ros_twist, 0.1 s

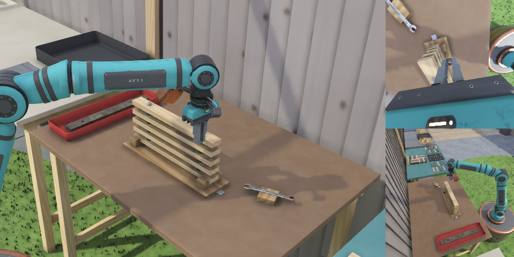R 559 -546 225, -1 0 -100, -97 26 1, 12. Camera -587 -1222 1052, 73 45 -51, 54 -84 3

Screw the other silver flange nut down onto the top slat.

twist: {linear: {x: 0.146, y: 0.074, z: 0.003}, angular: {x: 0.00, y: 0.00, z: 0.00}}
gripper: {position: 0.007}
